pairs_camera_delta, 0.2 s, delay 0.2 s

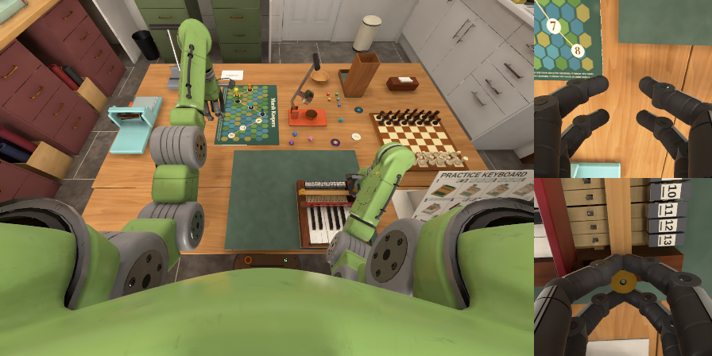R 372 55 745, 0 45 89, 3 -89 45, 0, tips 19 -6 147, 18 6 146, -18 6 147, -18 -5 147. L -196 -255 701, -1 45 89, 1 89 -45, 27, tips 18 22 147, 18 -21 147, -18 -21 147, -18 22 147. Base. Head 0 63. Camera 1575, 0 -45 -89

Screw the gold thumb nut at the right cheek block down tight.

R: position x=-1 y=+0 z=+0 rotation rx=-0.1 ry=+22.9 rz=+45.4 thumb thumb_x=-1 thumb_y=+10 thumb_z=-4 index index_x=+0 index_y=-13 index_z=-6 middle middle_x=+0 middle_y=-15 middle_z=-7 ring ring_x=+0 ring_y=+14 ring_z=-7 | L: position x=+0 y=+0 z=+0 grip=+1 thumb thumb_x=+0 thumb_y=+0 thumb_z=+0 index index_x=+0 index_y=+0 index_z=+0 middle middle_x=+0 middle_y=+1 middle_z=+0 ring ring_x=+0 ring_y=+1 ring_z=+0 | base forward=+0 left=+0 turn_left=+0.0 | head pan=+0.0 tilt=-0.2
